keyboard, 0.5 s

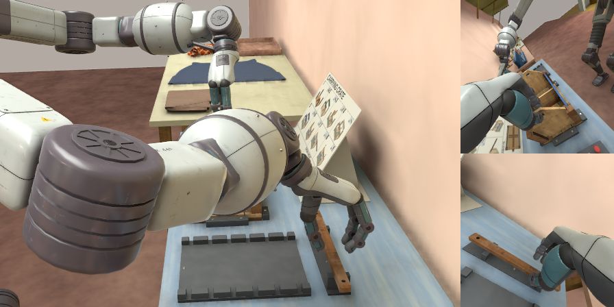R 183 542 866, 6 100 0, 100 -6 5, 34, tips 22 31 153, 30 85 155, 5 85 154. L -34 438 1318, 4 100 -6, -1 6 100, 2, tips 22 -47 153, 30 -69 154, 6 -69 154. Base. Camera 623, -1 38 92, 100 3 0

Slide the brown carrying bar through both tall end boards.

R> d1 f26 L> x2
